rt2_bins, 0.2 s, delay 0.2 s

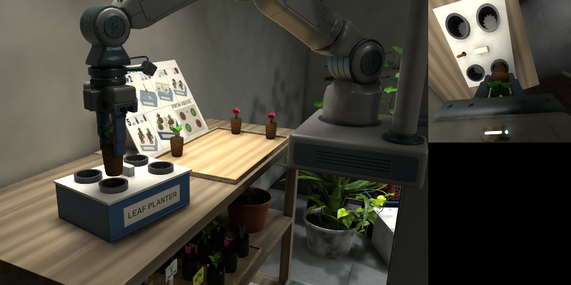R 429 545 172, 0 -1 -100, -94 33 0, 39. Base. Camera -67 1150 404, 40 -87 -28, -91 -42 1

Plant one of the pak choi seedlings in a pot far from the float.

0 128 128 127 128 128 128 166 128 128 128
